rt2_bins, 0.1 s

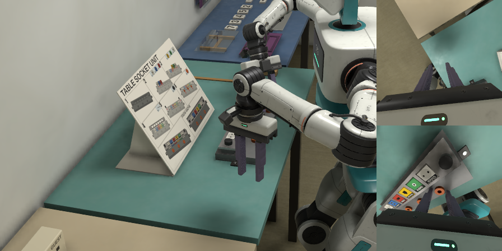R 273 -179 41, -18 40 -90, -90 -43 0, 43. L 350 330 122, 0 0 -100, 82 -57 0, 43. Base. Camera 375 1555 965, 9 -87 -49, -100 -7 -7

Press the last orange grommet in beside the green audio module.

0 128 128 128 128 128 128 170 128 128 128 128 128 128 170 128 128 128
